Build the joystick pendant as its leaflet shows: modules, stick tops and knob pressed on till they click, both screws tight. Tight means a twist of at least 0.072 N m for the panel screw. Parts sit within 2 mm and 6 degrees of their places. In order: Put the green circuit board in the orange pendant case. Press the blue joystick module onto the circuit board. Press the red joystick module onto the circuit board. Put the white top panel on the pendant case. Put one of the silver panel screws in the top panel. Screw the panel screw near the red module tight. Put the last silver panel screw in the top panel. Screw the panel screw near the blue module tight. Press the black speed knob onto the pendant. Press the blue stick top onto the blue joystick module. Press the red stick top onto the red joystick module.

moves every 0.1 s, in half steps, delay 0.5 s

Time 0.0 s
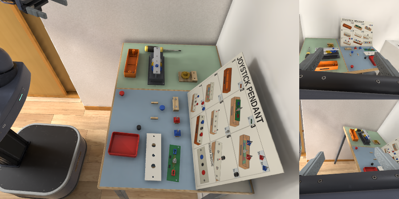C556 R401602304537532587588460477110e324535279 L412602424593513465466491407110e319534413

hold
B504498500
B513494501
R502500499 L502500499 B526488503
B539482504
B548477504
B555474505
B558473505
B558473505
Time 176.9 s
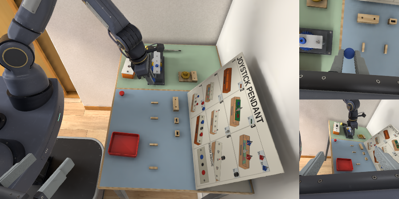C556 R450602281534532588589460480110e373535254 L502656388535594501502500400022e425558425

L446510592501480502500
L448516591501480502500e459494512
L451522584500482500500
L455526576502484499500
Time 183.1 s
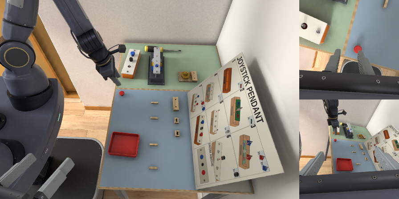C556 R450602281534532588589460480110e373535254 L467665385530595505515500401037e416550422

hold
L500506500
L502516499
L506532500
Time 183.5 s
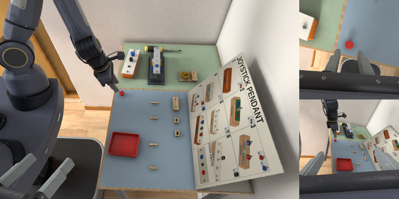C556 R450602281534532588589460480110e373535254 L466666382529596504513500401037e419551421

L512544502
L513548501
L512544502
L507530502499500498500
L503516501
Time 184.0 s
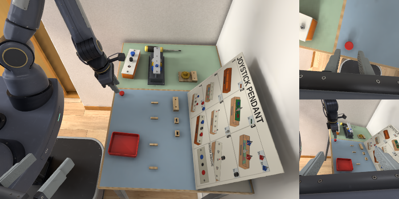C556 R450602281534532588589460480110e373535254 L467670382529596504513500401037e423554422

hold
hold
hold
L498500501500500500463
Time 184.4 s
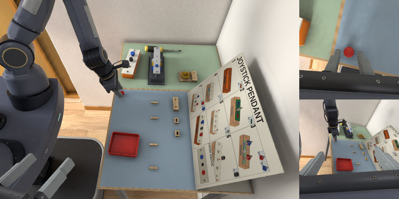C556 R450602281534532588589460480110e373535254 L470679382529596504513500401037e431561423

hold
hold
hold
hold
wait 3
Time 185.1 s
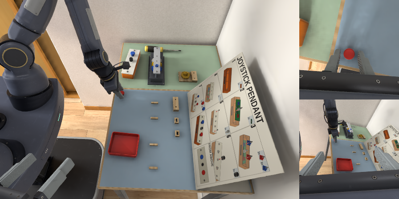C556 R450602281534532588589460480110e373535254 L470680382529596504513500401030e432562423

L498490501
L499480503
L499460509500498500500e464470501
L500444522500494500500
L501434547500490500500
L502438566500488500500
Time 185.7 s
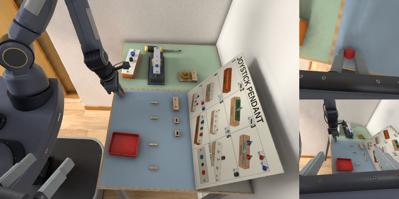C556 R450602281534532588589460480110e373535254 L470679382529596504513500401022e431562423

L504452587500486500500
L504468597500486500500
L503488600500488500500
L504498597502488499500
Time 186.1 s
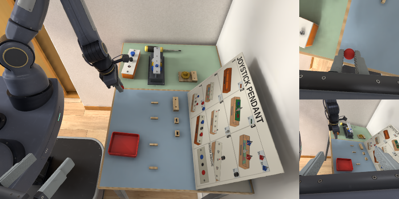C556 R450602281534532588589460480110e373535254 L470669387529596505517500401022e420553423

L503506578502490499500
L501508558500492500500
L499508530500496500500
L497508510
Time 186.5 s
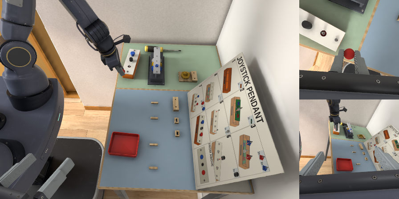C556 R450602281534532588589460480110e374535254 L471662406528596507526499403022e407548424

L498504501
hold
hold
hold
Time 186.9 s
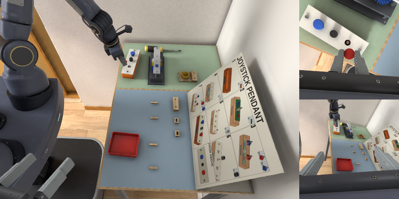C556 R450602281534532588589460480110e374535254 L471664418528596509531499405022e405549427

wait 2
L505500502
L514502503
L522506506
L524510508
L517514506
L507514502
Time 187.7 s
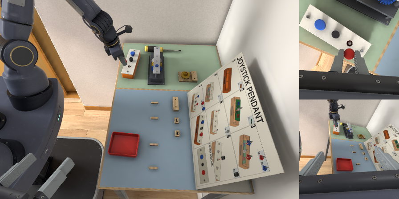C556 R450602281534532588589460480110e373535254 L471664418528596509531500405022e406550427

L500512500e507510508
L497512499e507510508
L497514499e509508505
L497512499e510506503
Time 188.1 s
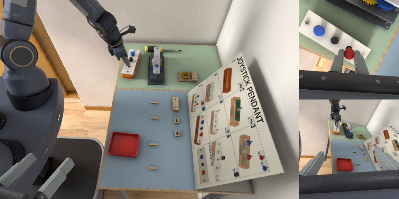C556 R450602281534532588589460480110e373535254 L476666420528596509531500405022e410553429

L497512499e508508503
L497514499
hold
hold
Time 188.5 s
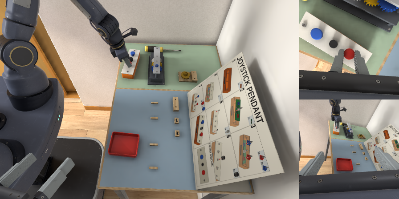C556 R450602281534532588589460480110e373535254 L476669420528596509531500405022e411554430

L498506501
L497500499
L497498499
hold
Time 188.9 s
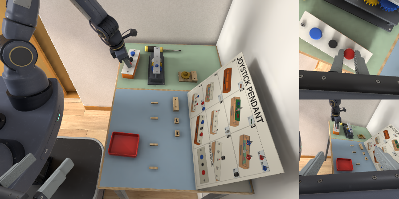C556 R450602281534532588589460480110e374535254 L476670420529595510531500405022e411554430

hold
L498498501500500500515
hold
hold
